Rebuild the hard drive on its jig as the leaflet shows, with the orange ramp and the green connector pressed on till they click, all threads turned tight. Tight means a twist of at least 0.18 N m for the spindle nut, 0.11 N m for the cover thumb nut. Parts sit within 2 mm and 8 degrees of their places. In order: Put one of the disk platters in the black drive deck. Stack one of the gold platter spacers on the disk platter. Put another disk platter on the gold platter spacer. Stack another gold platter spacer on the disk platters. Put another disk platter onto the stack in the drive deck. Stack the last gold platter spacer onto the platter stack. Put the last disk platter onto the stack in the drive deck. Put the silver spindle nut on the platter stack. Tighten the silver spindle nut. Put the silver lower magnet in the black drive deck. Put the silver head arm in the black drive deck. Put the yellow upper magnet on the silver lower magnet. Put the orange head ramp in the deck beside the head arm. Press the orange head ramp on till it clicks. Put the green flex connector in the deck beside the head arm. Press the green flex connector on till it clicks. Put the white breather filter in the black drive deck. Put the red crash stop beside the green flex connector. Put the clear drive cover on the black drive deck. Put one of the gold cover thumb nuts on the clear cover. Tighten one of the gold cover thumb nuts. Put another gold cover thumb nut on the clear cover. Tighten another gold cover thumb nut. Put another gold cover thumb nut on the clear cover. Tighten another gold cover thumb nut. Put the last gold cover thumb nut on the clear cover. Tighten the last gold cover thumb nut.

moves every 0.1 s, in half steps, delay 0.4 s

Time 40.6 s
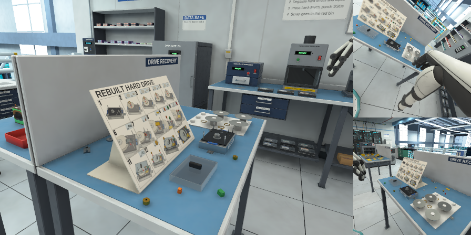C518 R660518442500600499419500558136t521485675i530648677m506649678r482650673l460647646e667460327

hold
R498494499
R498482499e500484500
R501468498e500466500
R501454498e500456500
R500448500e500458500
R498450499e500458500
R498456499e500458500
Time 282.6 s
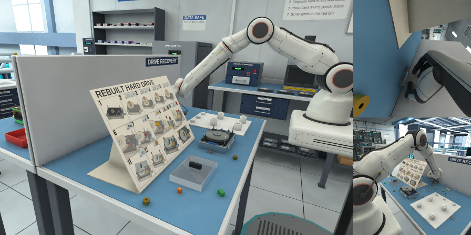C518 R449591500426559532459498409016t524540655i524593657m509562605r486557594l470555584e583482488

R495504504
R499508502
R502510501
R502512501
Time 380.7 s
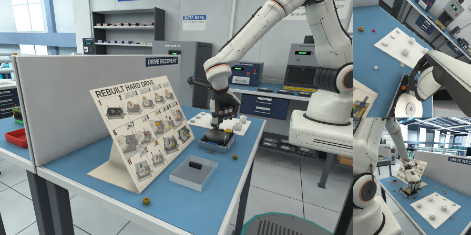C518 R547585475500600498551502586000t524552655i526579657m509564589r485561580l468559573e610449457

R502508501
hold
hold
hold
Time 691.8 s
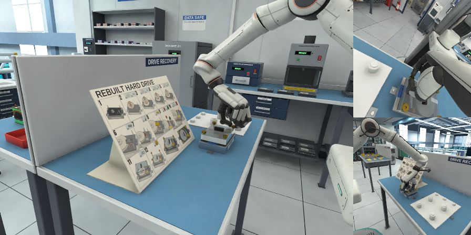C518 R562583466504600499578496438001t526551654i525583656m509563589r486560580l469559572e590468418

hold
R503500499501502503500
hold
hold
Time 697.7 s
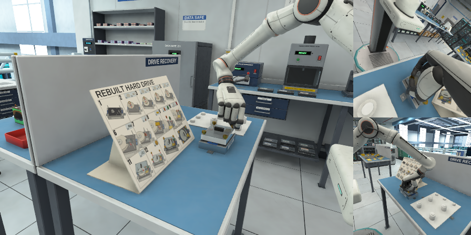C518 R562583467501600496511496401001t524551654i526582655m509564589r485560580l469560572e600469426

R501500498501436498500t500498500i500501499
R502500497501412498500t500498500i500501499
R502498497501400498500t500498500
R502498497501398498500
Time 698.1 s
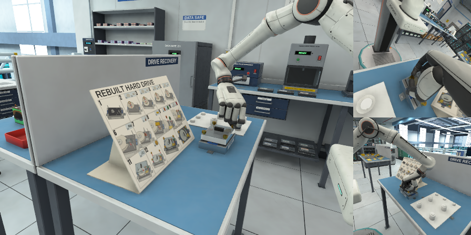C518 R562583467501600496522496402004t524549654i525585656m509564589r485560580l469560572e599469425

R502498497502398497500m500499502r500499502l500499502
R504498498502398497500r501499502
R504496498501396498500m500499504r501499502
R504496498501398498500i499501501m500499508r501497504l500498505
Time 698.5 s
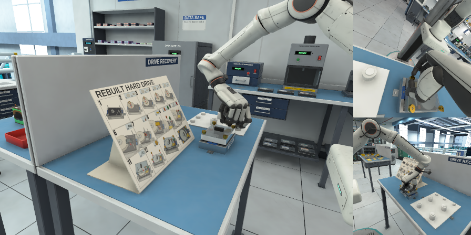C518 R562583467502600497577497436007t524547654i525586655m509564589r485560580l469560572e592468420

R503496499503398499500m500499510r500498509l500499505
R503496499503396499500i500501501m500500508l501498507
R503496499503396499500m500500503l502499505
R503498499503398499500m499500503r499500503l502498504
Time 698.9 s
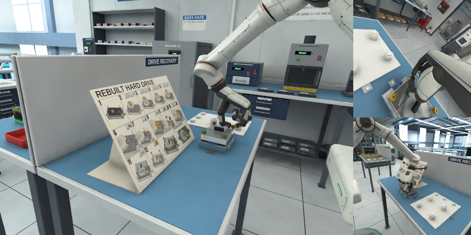C518 R563583467503600499600497506007t524546654i525586655m509563593r486559582l468559574e591459407

R503498499503400499500l501500502
R503498499502404501500r500500502l500500501
R503498495502440501500m500500501
hold
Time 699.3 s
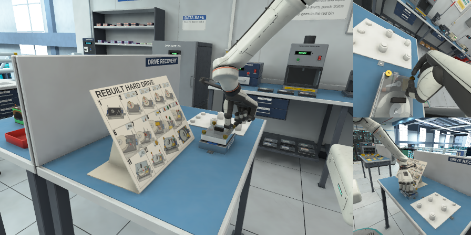C518 R563583467503600502567497574007t524546654i525587657m509562602r486557591l470556582e600448395

R501498498501496503500m500500501
R500498500l500500501
Rm500500501r500500501
hold
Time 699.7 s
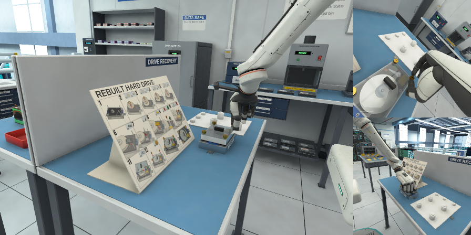C518 R564583467502600503519497598007t524546654i525588657m509561604r486557593l470556584e611441388

Rm500501501
hold
Rt500503500i500497500
Rt500505500i500495500
Ri500495500
R503498499t500498500i500495500
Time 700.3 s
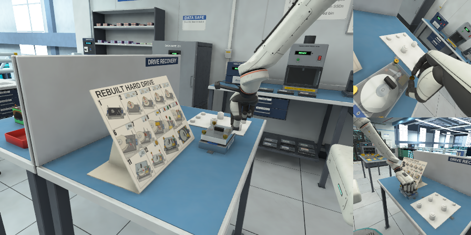C518 R563583467501600503518497598007t524546654i525588657m509562605r486557594l469556584e612441388

Rt501502498i501496498r500500499
Rt502510495i502490494m500500497r500501496l501500497
Rt502517492i503485490m500500495r500500496l501501496
Ri503485492r500500496
R500498500500508500500t502516493i503484492m500500495r500500496l501501496
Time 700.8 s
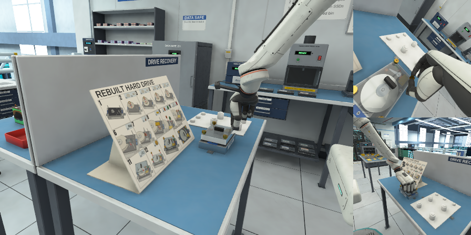C518 R564583467501600503518497598004t524548655i525584658m509562605r486557594l469556584e612440388

R500496500500546500500m500500496r500500496
R500498500501586498500t502518492i503483491m500500496r500501496l501501497
R498498499501604498500t502519491i504483490m500500496r499501496l500501497
R498500499500608500500m500500496r499501496l500501497
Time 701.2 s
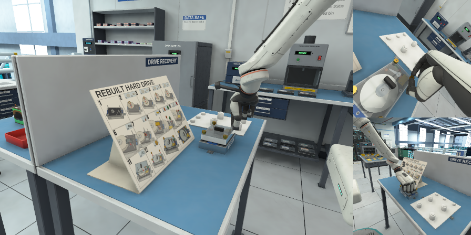C518 R564583467501600503518497598001t525550653i526582656m509562601r486557590l470557581e612441388

R498500499499610502500m500500496r499501496l500501497
R497500501497610501500m500501496r500501497l500501497
R498500503497608501500
R498500503497608501500i499483489m500502498r500502498
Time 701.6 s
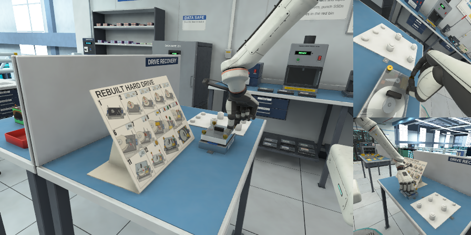C518 R564583467503600503565496576001t525550654i527582657m509562595r486558585l470558577e602446393

R499500502499608502500
R501500503501608503500
R500500504500608504500t507519490i498482489r499501499
R502500504498608503500
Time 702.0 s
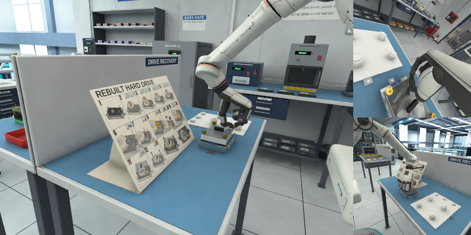C518 R563583466505600501600495493001t522550654i531582657m509563590r486559581l469559573e590462409

R502500504500608504500
R502500504501600503500
R505500503501564503500
R505500503500522504500
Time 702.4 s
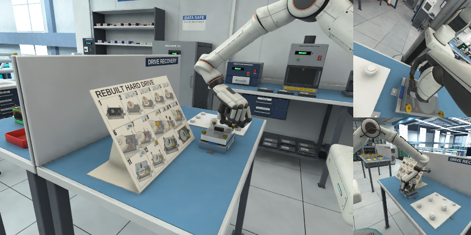C518 R562583466504600499571496430001t522550654i531582657m509564589r486560580l469559573e591468419

hold
hold
hold
R504500500500496500500t502510496i500490495
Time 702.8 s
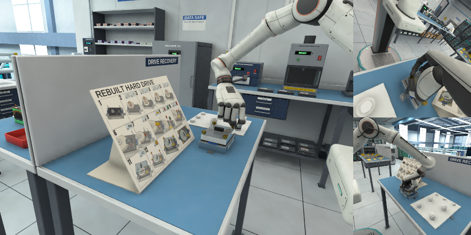C518 R562583467502600496511496401001t525550654i529582657m509564589r485560579l469559573e600469425

R504500500500490500500t500499500i500499500l500500501
R504500500502478501500i500501500l500500501
R504500500502464501500t500498500i500502500l501500500
R503498499500438500500t500498500i500502499l501500500
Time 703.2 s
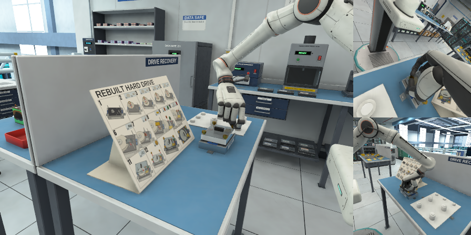C518 R562583467501600496510496401001t526550654i529582657m509564589r485560579l469559573e600468425

R500500496501412498500t500497500i500502499
R500500496501400498500t500498500
R501498494501398498500i500502500m500500501r500500501
R502496497502400497500i499502500m500498507r500499502l500499502
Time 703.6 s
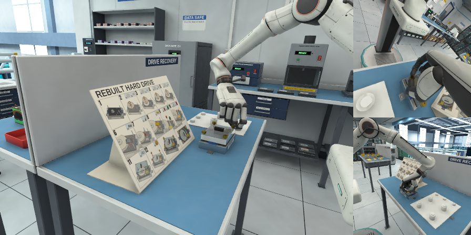C518 R563583467501600497532497405005t525548654i528585657m509564589r485561579l469559573e596469424

R502496497502398497500t499500500i497501500m500499508r500497509l501496505
R502498497502398497500m500500508r500498506l502496506
R504498498502398497500m500500508l501498507
R504496498501400498500m500499507r500500503l501500505
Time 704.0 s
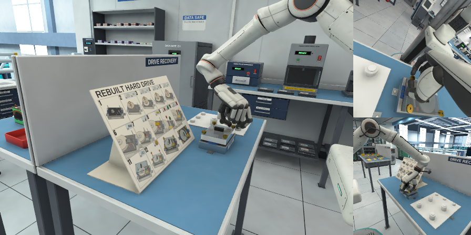C518 R563584467502600498582497443008t525546654i528586657m509564590r485561580l469559573e591466417

R504496498501398498500m500499505l500501504
R503496499503400499500r500500503l501500503
R503498499502400501500m500500501r500500503
R503498499502398501500r500500503
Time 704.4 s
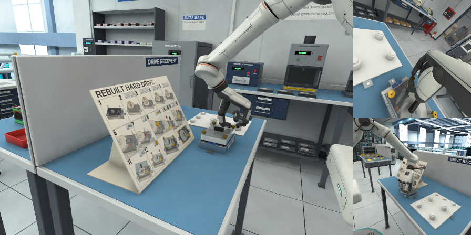C518 R563584467504600500599496516008t524546654i525588657m509563600r486558587l469555579e592456404

R504496498502406501500t500500501r500500503
R503498495502442501500r500499502
hold
hold
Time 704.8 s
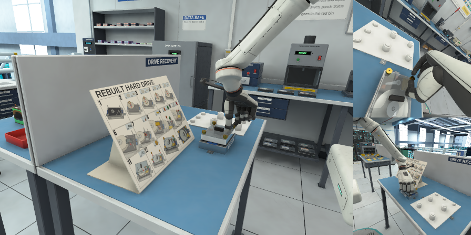C518 R564583468503600502551497586007t524546654i525588657m509562605r486558591l470555584e607443390

Rm500500501
R501498498500500500500t500500499
hold
hold
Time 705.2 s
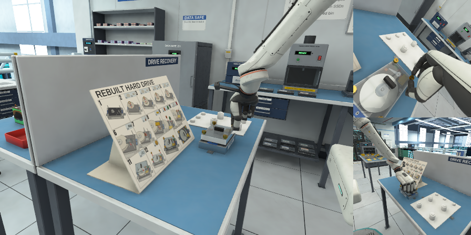C518 R564583467502600503518497598008t524546655i525588657m509562605r486557593l470555584e612441388

hold
Rt500505500i500495500
hold
Ri500495500
Rt500501499i500497498
Rt501509495i502490494m500500496r500501497l500501497
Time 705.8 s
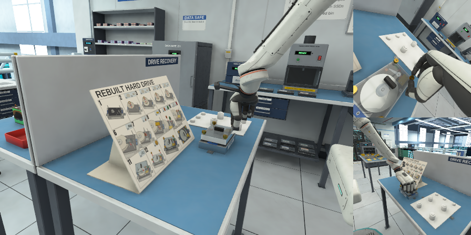C518 R564583467501600503518497598006t524547654i525587657m509562605r486557594l470555584e612441388

Rt502516492i503483490m500499495r500500496l501500496
R502498501500524500500t502518491i503482490r500500496l501501496
R500498500502568501500i503482491m500500495r500500496l501501496
R497498501502596501500t503519491m500500495r500501496
R497500498499606502500i503484492r500501496l501501497
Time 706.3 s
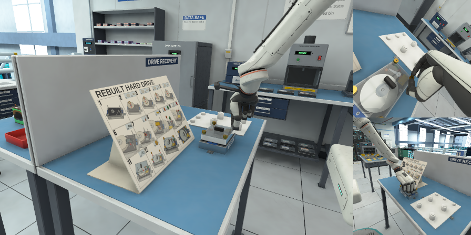C518 R564583467501600503518497598001t525550654i525584656m509562603r486557592l469556583e612441388

R497500498497608501500m500500496r500501496l500501497
R496500500497608501500t505519490m500500496r500501496l500501497
R497502501497608501500
R496502502499608502500m500501496r500501497l500501497
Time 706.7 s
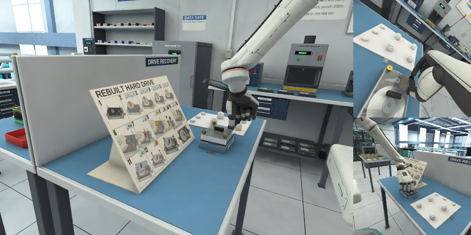C518 R564583467502600503573496568000t523550654i526581656m509561596r486558586l470557578e600447394

R498502503499606502500
R498502503499608502500m500502498r499502498l500501498
R500502504499608502500
R500502504498608503500
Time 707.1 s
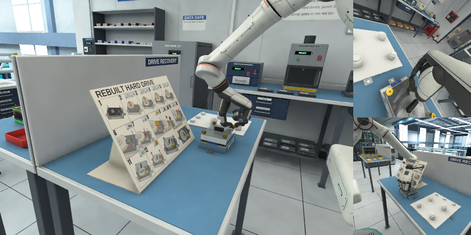C518 R563583466504600501600496504000t523550654i526582656m509561593r486558582l469558575e592457404

R501502506498608503500m500501499r500501499
R502502504501608503500
R502502504501584503500
R503500502500542504500
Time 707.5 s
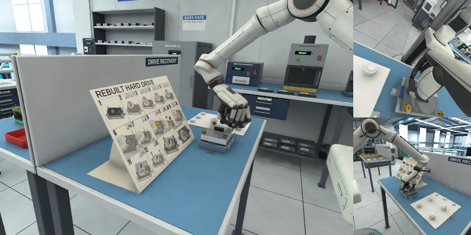C518 R562583466504600498571496430001t524550654i526582656m509563590r486560580l469559573e591467417

hold
hold
hold
hold
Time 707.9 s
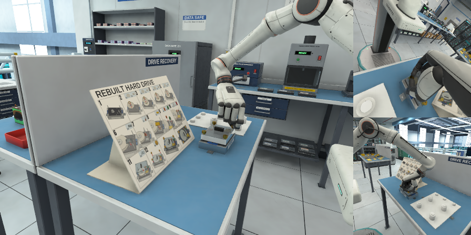C518 R562583467502600496511496401001t524550654i526582656m509564589r486561580l469559572e599469425

R503500502500496500500t502510495i501492496
R504500500500490500500t500499500i500499500
R504500500500478500500i500501500
R503500499500464500500t500498500i500501500
R503502499503436499500t500498500i500502500
